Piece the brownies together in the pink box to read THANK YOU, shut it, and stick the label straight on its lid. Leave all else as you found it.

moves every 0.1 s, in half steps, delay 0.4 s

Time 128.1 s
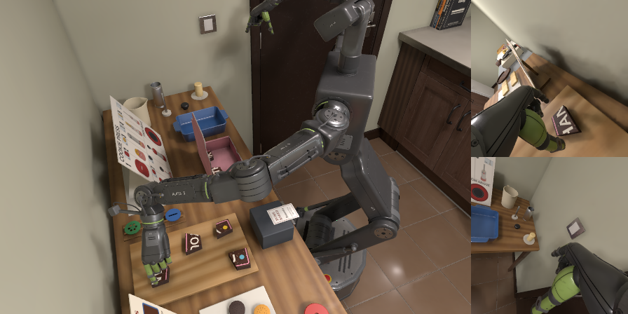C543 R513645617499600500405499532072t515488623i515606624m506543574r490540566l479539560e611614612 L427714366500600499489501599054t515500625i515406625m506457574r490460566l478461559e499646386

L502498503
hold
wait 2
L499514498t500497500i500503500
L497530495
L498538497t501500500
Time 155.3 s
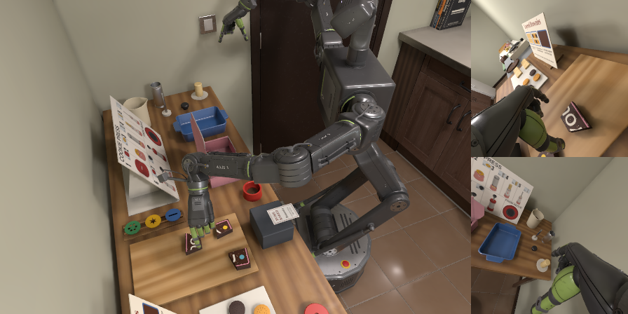C543 R483645599499600500400499497072t515488623i515606624m506543574r490540566l479539560e577615628 L452713392501600498488502599054t515500624i515406625m506457574r490459566l479461559e520649404

hold
hold
L499500503
hold
L501498502
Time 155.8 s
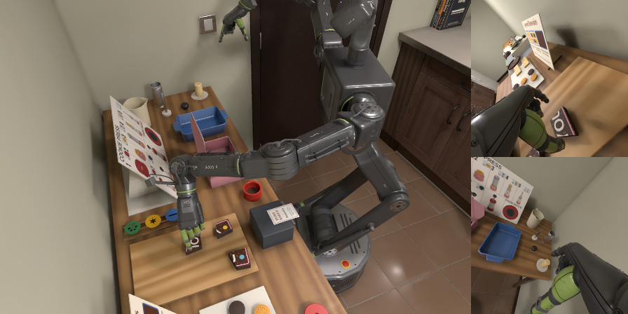C543 R483645599499600500400499497072t515488623i515606624m506543574r490540566l479539560e577615628 L448714392501600498485502599054t515500624i515406625m506457574r490459566l479461559e519650406

hold
hold
L504516500t500497500i500504500e496500505
L506532501t500494501i500506501m500500499r500500499l500500499e497510507
L504538500t500498500i499501500m499500500r500501500l500499500
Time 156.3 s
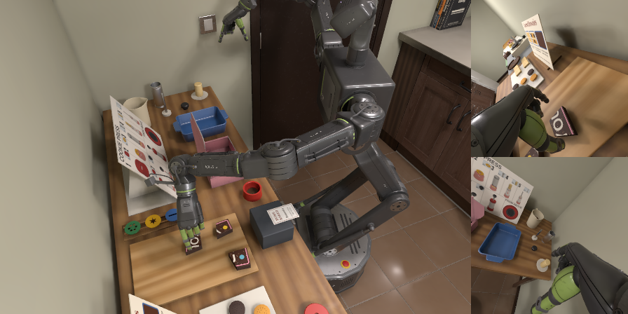C543 R483645599499600500400499497072t515488623i515606624m506543574r490540566l479539560e577615628 L448714393501600498485502599054t515500624i515406625m506457574r490459566l479461559e518650407

L503540501i499500500m500500501
L503532501t500501500m500500501l500500501
L504526500i500501500
L503514498
hold
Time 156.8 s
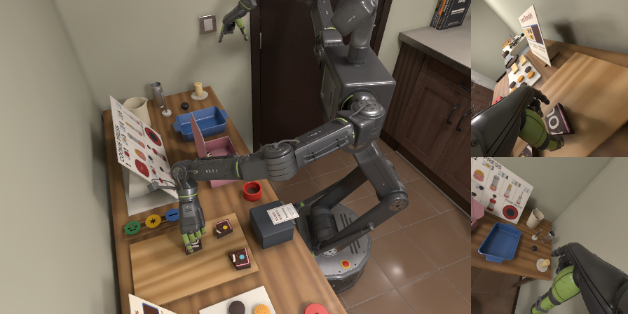C543 R483646599499600500400499497072t515488623i515606624m506543574r490540566l479539560e577614628 L448722393501600498485502599049t515497624i515409625m506457574r490460566l479461559e518653408

hold
hold
hold
L503498498
hold
L503496498
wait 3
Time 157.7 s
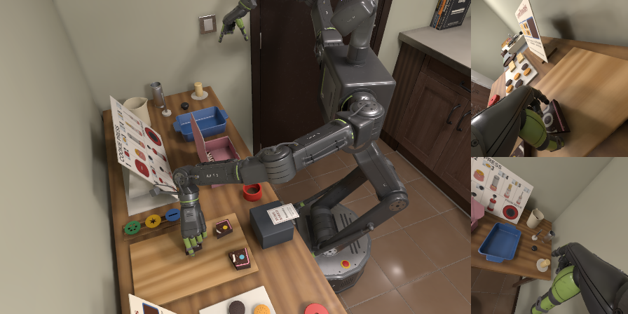C543 R483645599499600500400499497072t515488623i515606624m506543574r490540566l479539560e577614628 L448726393501600498485502599049t515497625i515410625m506457575r490460566l479461560e517655409

Lt500489500i500511500
hold
Lt500490500i500511500
Lt500502500i500501500
Lt500499500i501504500m500500498r500499498l500500498
Lt500498500m500500497r500500497
